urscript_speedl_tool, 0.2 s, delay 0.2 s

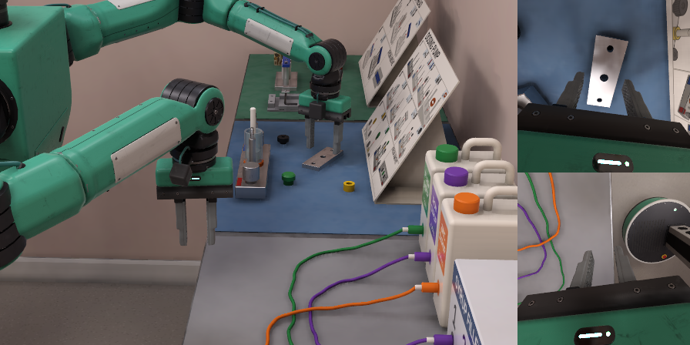R -96 604 1149, 0 100 1, -100 0 -5, 31. L 145 723 1817, 0 100 0, 85 0 -53, 57. Base. Camera 760, 0 40 92, 100 0 0

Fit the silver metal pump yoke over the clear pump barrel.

speedl(in_tool([0.000, 0.000, 0.000, 0.00, 0.00, 0.00]), a=5) # right
rq_move(184) # right
speedl(in_tool([0.001, -0.002, 0.036, 0.00, 0.00, 0.00]), a=5) # left
rq_move(122) # left
set_base([0.000, 0.000, 0.00])
